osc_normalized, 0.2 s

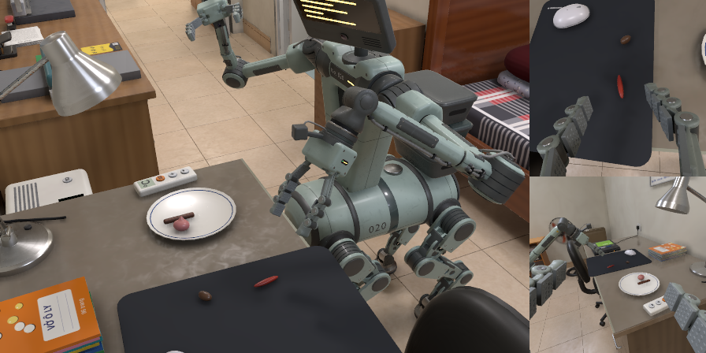R 441 -119 302, 31 95 -7, 89 -31 -33, 116. L 509 512 131, 62 14 -77, 21 -98 0, 70. Camera 852 1291 751, -30 -79 -53, -93 38 -4

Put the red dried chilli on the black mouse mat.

[0.000, 0.000, 0.000, 0.000, 0.000, 0.000, -1.00, -0.063, -0.016, 0.072, 0.000, 0.000, 0.000, -0.21]
